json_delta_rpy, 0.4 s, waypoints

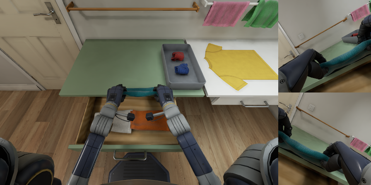R 456 -89 866, 57 21 -79, 81 0 59, 6, tips 15 37 123, 21 58 126, 4 58 124, -12 57 121, -28 54 109. L 456 80 867, 58 -21 -79, -81 0 -59, 5, tips 16 -40 122, 20 -60 125, 4 -60 125, -13 -55 122, -27 -56 109. Base. Head 0 55. Camera 104 0 1381, 57 0 -82, 0 -100 0

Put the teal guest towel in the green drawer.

{"right": {"position": {"x": -16.7, "y": -15.5, "z": 7.4}, "rotation": {"roll": 0.0, "pitch": 2.0, "yaw": 0.0}, "grip": 0.00, "thumb": {"thumb_x": 2.4, "thumb_y": 19.1, "thumb_z": -7.0}, "index": {"index_x": -0.2, "index_y": -14.9, "index_z": -4.9}, "middle": {"middle_x": 0.9, "middle_y": -6.0, "middle_z": -2.0}, "ring": {"ring_x": 0.0, "ring_y": -0.4, "ring_z": -0.1}, "little": {"little_x": 0.0, "little_y": -1.0, "little_z": 0.0}}, "left": {"position": {"x": -16.5, "y": -15.5, "z": 7.6}, "rotation": {"roll": 0.0, "pitch": 2.4, "yaw": 0.0}, "grip": 0.00, "thumb": {"thumb_x": 1.0, "thumb_y": -16.9, "thumb_z": -7.0}, "index": {"index_x": -0.5, "index_y": 13.8, "index_z": -5.0}, "middle": {"middle_x": 0.5, "middle_y": 4.0, "middle_z": -1.6}, "ring": {"ring_x": 0.1, "ring_y": 0.4, "ring_z": -0.4}, "little": {"little_x": -0.1, "little_y": 0.1, "little_z": 0.0}}}
